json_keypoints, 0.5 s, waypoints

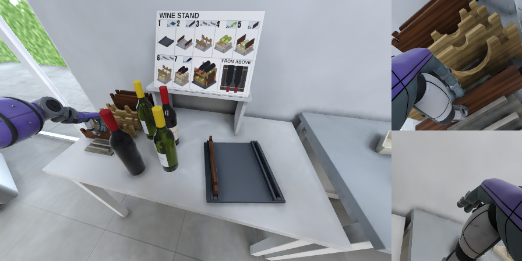R 387 -440 395, 32 -22 -92, 76 -52 39, 96, tips 15 -12 123, 21 106 124, 4 106 125, -13 107 122. L 629 458 77, 0 0 -100, -98 21 0, 15, tips 15 -33 125, 21 -62 126, 4 -63 125, -13 -63 121. Base. Head 0 43. Camera 171 0 512, 73 0 -68, 0 -100 0
{"right": {"points": [349.0, -414.4, 506.1, 343.0, -410.4, 373.0, 431.5, -470.5, 417.8], "thumb": [15.0, -12.0, 123.1], "index": [21.1, 105.6, 124.2], "middle": [4.0, 106.3, 125.3], "ring": [-12.5, 106.7, 121.6]}, "left": {"points": [628.7, 458.0, 197.3, 612.2, 462.0, 77.3, 646.1, 454.7, 77.4], "thumb": [15.0, -32.7, 124.7], "index": [21.3, -61.9, 125.6], "middle": [3.8, -62.9, 125.4], "ring": [-12.5, -63.4, 121.4]}, "base": [0.0, 0.0, 0.000], "head": [0.001, 0.751]}

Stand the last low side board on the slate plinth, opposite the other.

{"right": {"points": [349.0, -414.5, 506.1, 343.0, -410.5, 373.0, 431.5, -470.7, 417.8]}, "left": {"points": [629.1, 458.2, 184.6, 619.8, 460.7, 64.6, 639.4, 456.5, 64.7], "thumb": [15.4, -43.5, 121.8], "index": [20.5, -53.3, 123.9], "middle": [3.7, -58.0, 124.3], "ring": [-12.6, -54.2, 121.5]}, "base": [-0.1, 0.1, 0.000]}
